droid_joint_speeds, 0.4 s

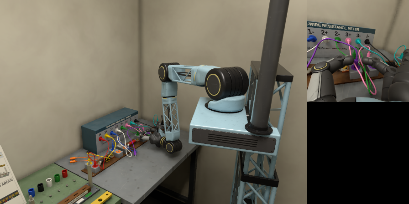R joints 50 91 1 106 -20 -107 80, 567 -442 83, 86 -50 1, -50 -86 6, 19, tips 0 -22 158, 30 125 157, 0 20 160, -30 124 157. Torso joints 742. Base. Camera 78 1042 832, 26 -91 -32, -96 -28 1

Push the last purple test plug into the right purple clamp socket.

[0.03, -0.32, 0.10, 0.62, 0.03, 0.27, 0.12, 0.87, 0.000, 0.000, 0.000, 0.000, 0.000, 0.000, 0.000, 0.000, 0.000, 0.000, 0.000, 0.000, 0.000, 0.000, 0.000, 0.000]
